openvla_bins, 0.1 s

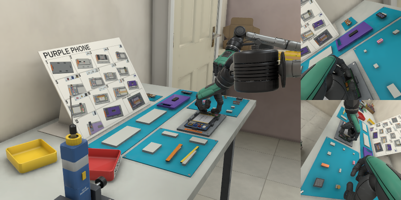R 323 -75 1307, 0 95 32, -71 22 -67, 7, tips 17 31 106, 18 63 108, 6 43 74, -10 40 66, -22 39 60. L 217 51 1129, 9 92 38, 88 10 -47, 5, tips 18 -32 107, 18 -61 108, 7 -43 68, -10 -42 59, -22 -41 53. Base. Camera 1263, 1 -95 -31

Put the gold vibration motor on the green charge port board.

128 128 128 128 128 128 17 128 128 128 128 128 128 128 128 128 128 128 128 128 128 128 128 128 128 128 128 128 11 128 128 128 128 128 128 128 128 128 128 128 128 128 128 128 128 128 128
